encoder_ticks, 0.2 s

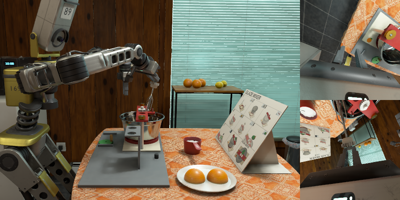R joints 106 46 -89 101 -76 44 7, 532 -57 1092, 45 69 -57, -78 61 12, 14. L joints 121 62 -110 116 -74 91 -114, 383 262 974, 0 0 -100, 25 -97 0, 32. Torso joints 345. Base. Camera 473 -1291 1227, 3 98 -19, 100 -3 1
3250,2573,1031,3193,1188,2552,2125,14,3426,2749,793,3362,1208,3080,747,32,345,0,0,2048

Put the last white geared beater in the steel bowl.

3249,2598,1006,3318,1032,2429,2252,0,3426,2749,793,3363,1208,3080,747,32,345,0,0,2048
